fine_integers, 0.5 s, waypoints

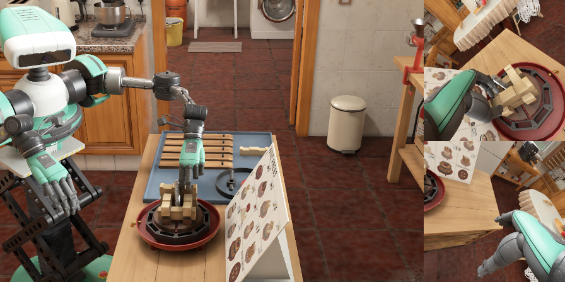R 516 -303 269, 0 0 -100, 100 0 0, 96, tips 15 -12 123, 21 106 124, 4 106 125, -13 107 122, -28 104 102. L 630 75 173, -1 -2 -100, -55 84 -1, 25, tips 15 -27 124, 24 -67 125, 6 -66 125, -10 -43 56, -22 -41 51. Base. Camera 1516 -970 1030, -53 71 -46, 80 60 0
51559,-30266,26938,-22247,-22156,68,9600,1504,-1209,12305,2107,10570,12422,398,10638,12530,-1252,10677,12160,-2814,10443,10218,62951,7460,17307,8937,-29995,284,2467,1463,-2674,12441,2364,-6659,12512,579,-6621,12539,-978,-4268,5557,-2168,-4134,5095,0,0,0

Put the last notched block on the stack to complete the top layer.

51535,-30252,26948,-22247,-22155,63,9600,1492,-1200,12307,2113,10562,12425,393,10631,12533,-1256,10666,12164,-2815,10434,10224,61257,15898,19066,8969,-30102,302,2962,1467,-2415,12444,2364,-6820,12509,579,-6921,12539,-978,-4068,6157,-2168,-3934,5594,12,-7,-2
